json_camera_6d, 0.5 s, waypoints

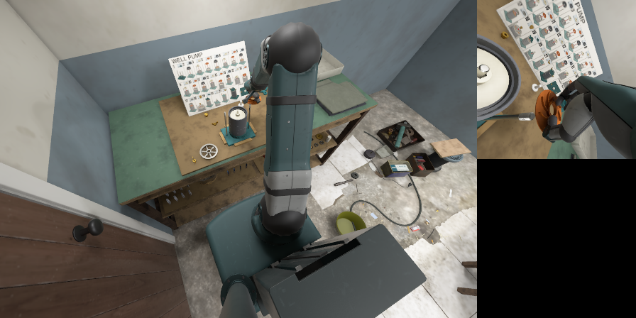R 79 -308 902, 30 33 89, -46 -77 44, 16, tips 17 23 106, 18 64 108, 6 44 67. Base. Head -24 60. Camera 797, 0 -50 -86
{"arm": {"position": [0.079, -0.308, 0.902], "rotation": [-0.832, 0.549, 0.080, -0.464, -0.768, 0.442], "gripper": 0.016, "thumb": [0.017, 0.023, 0.106], "index": [0.018, 0.064, 0.108], "middle": [0.006, 0.044, 0.067]}, "base": [0.000, 0.000, 0.000], "head": [-0.425, 1.042]}

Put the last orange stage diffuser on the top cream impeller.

{"arm": {"position": [0.017, -0.274, 0.822], "rotation": [-0.772, 0.635, 0.029, -0.569, -0.711, 0.414], "gripper": 0.014, "thumb": [0.017, 0.024, 0.105], "index": [0.018, 0.062, 0.107], "middle": [0.006, 0.044, 0.068]}, "base": [0.000, 0.000, 0.000], "head": [-0.425, 1.041]}
